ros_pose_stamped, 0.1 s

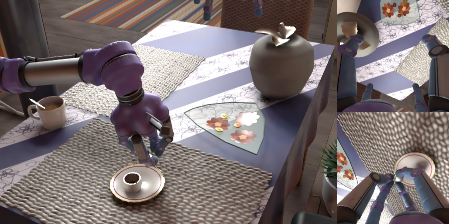R 596 -507 91, 18 18 -97, -98 -1 -18, 14, tips 0 -9 178, 25 -1 179, -1 25 179, -12 2 179. L 737 -24 302, 0 0 -100, -46 -89 0, 195, tips 0 110 179, 110 0 179, 0 -110 179, -110 0 179. Camera 789 -1245 714, -17 81 -56, 98 18 -4
right_pose: {position: {x: 0.5956, y: -0.5067, z: 0.0912}, orientation: {x: -0.709, y: 0.693, z: 0.001, w: 0.130}}
right_gripper: {position: 0.0143}
right_thumb: {thumb_x: 0.0000, thumb_y: -0.0093, thumb_z: 0.1782}
right_index: {index_x: 0.0252, index_y: -0.0012, index_z: 0.1787}
right_middle: {middle_x: -0.0011, middle_y: 0.0246, middle_z: 0.1786}
right_ring: {ring_x: -0.0117, ring_y: 0.0020, ring_z: 0.1793}
left_pose: {position: {x: 0.7366, y: -0.0239, z: 0.3021}, orientation: {x: 0.971, y: -0.238, z: 0.001, w: 0.001}}
left_gripper: {position: 0.1954}
left_thumb: {thumb_x: 0.0000, thumb_y: 0.1098, thumb_z: 0.1788}
left_index: {index_x: 0.1099, index_y: 0.0000, index_z: 0.1788}
left_middle: {middle_x: 0.0000, middle_y: -0.1099, middle_z: 0.1788}
left_ring: {ring_x: -0.1099, ring_y: 0.0000, ring_z: 0.1788}

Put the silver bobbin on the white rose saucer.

right_pose: {position: {x: 0.5882, y: -0.5150, z: 0.0772}, orientation: {x: -0.709, y: 0.694, z: 0.003, w: 0.129}}
right_gripper: {position: 0.0111}
right_thumb: {thumb_x: 0.0000, thumb_y: -0.0078, thumb_z: 0.1782}
right_index: {index_x: 0.0240, index_y: -0.0003, index_z: 0.1782}
right_middle: {middle_x: 0.0000, middle_y: 0.0236, middle_z: 0.1782}
right_ring: {ring_x: -0.0084, ring_y: 0.0002, ring_z: 0.1780}
left_pose: {position: {x: 0.7368, y: -0.0237, z: 0.3019}, orientation: {x: 0.971, y: -0.238, z: 0.000, w: 0.000}}
